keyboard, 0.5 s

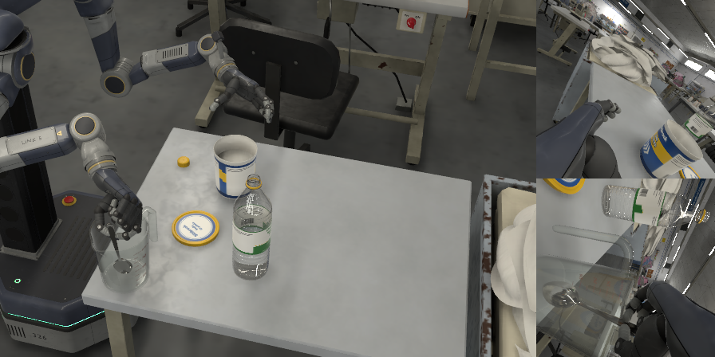R -266 1063 987, -20 50 -84, 97 0 -23, 0, tips 18 35 106, 19 54 108, 7 45 63, -11 43 56, -22 42 51. L -25 1109 1488, -14 31 -94, -99 0 14, 96, tips 15 25 115, 21 -119 116, 4 -119 117, -13 -120 113, -28 -115 94. Camera 1209, 3 67 74, 100 -4 0

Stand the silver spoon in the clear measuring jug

R> z8 thumb -1 -13 4 index -1 10 2
